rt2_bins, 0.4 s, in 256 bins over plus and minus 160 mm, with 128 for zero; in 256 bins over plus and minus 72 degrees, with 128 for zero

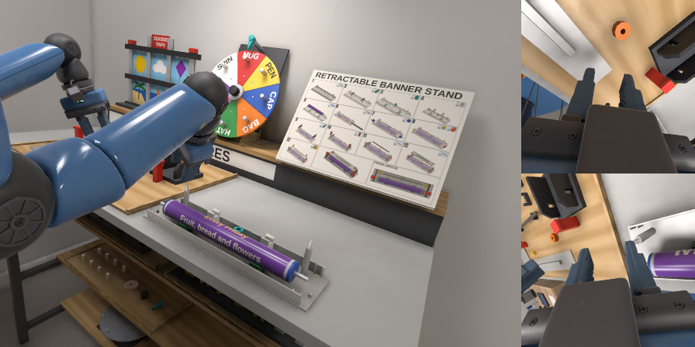R 566 -40 1033, 35 52 -78, -14 -79 -59, 42. L 556 252 1024, 28 -21 -94, 66 -66 35, 34. Base. Camera 106 -504 1258, 82 47 -32, 54 -83 15

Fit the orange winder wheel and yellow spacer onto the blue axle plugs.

0 141 192 127 112 112 147 141 136 180 128 146 117 116 164 128 128 128
